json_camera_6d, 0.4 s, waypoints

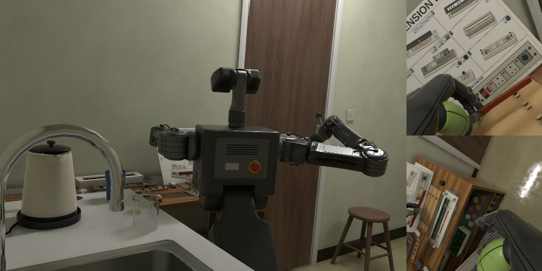R 388 68 1783, -97 24 -4, 15 73 67, 96, tips 15 -12 123, 21 106 124, 4 106 125, -13 107 122, -28 104 102. L 14 179 2055, -14 94 31, 39 34 -86, 0, tips 15 -41 123, 24 -54 125, 6 -53 125, -10 -40 59, -21 -39 53. Base. Camera 534, 6 -99 -14
{"right": {"position": [0.388, 0.068, 1.783], "rotation": [-0.190, -0.639, 0.745, 0.152, 0.731, 0.666], "gripper": 0.096, "thumb": [0.015, -0.012, 0.123], "index": [0.021, 0.106, 0.124], "middle": [0.004, 0.106, 0.125], "ring": [-0.013, 0.107, 0.122], "little": [-0.028, 0.104, 0.102]}, "left": {"position": [0.014, 0.179, 2.055], "rotation": [0.911, -0.004, 0.413, 0.390, 0.341, -0.856], "gripper": 0.000, "thumb": [0.015, -0.041, 0.123], "index": [0.024, -0.054, 0.125], "middle": [0.006, -0.053, 0.125], "ring": [-0.010, -0.040, 0.059], "little": [-0.021, -0.039, 0.053]}, "base": [0.000, 0.000, 0.000]}

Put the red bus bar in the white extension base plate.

{"right": {"position": [0.387, 0.067, 1.782], "rotation": [-0.191, -0.639, 0.745, 0.153, 0.730, 0.666], "gripper": 0.096, "thumb": [0.015, -0.012, 0.123], "index": [0.021, 0.106, 0.124], "middle": [0.004, 0.106, 0.125], "ring": [-0.013, 0.107, 0.122], "little": [-0.028, 0.104, 0.102]}, "left": {"position": [0.022, 0.161, 1.980], "rotation": [0.989, 0.079, -0.127, -0.144, 0.275, -0.951], "gripper": 0.000, "thumb": [0.020, -0.074, 0.105], "index": [0.020, -0.036, 0.116], "middle": [0.004, -0.036, 0.114], "ring": [-0.010, -0.042, 0.056], "little": [-0.021, -0.040, 0.052]}, "base": [0.000, 0.000, 0.000]}
